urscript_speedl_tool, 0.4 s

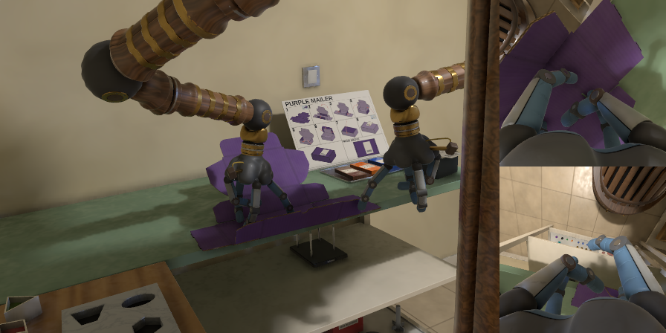R 399 395 1015, 15 99 -3, -98 15 15, 86, tips 0 34 122, 27 0 179, 0 140 161, -27 0 179. L -53 421 1054, -20 98 -7, -91 -21 -34, 87, tips 0 -35 122, 28 0 179, -1 -141 160, -28 0 179. Base. Camera 1299, -2 25 97, 100 9 0

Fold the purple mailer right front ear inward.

speedl(in_tool([-0.072, 0.022, -0.034, 0.10, 0.00, 0.01]), a=5) # right
rq_move(143) # right
set_thumb([0.000, 0.000, 0.000]) # right
set_index([0.000, 0.000, 0.000]) # right
set_middle([0.000, 0.000, 0.000]) # right
set_ring([0.000, 0.000, 0.000]) # right
speedl(in_tool([0.000, -0.001, -0.001, 0.00, 0.00, 0.00]), a=5) # left
rq_move(162) # left
set_thumb([0.000, 0.000, 0.000]) # left
set_index([0.000, 0.000, 0.000]) # left
set_middle([0.010, 0.005, 0.004]) # left
set_ring([0.000, 0.000, 0.000]) # left
set_base([0.000, 0.000, 0.000])
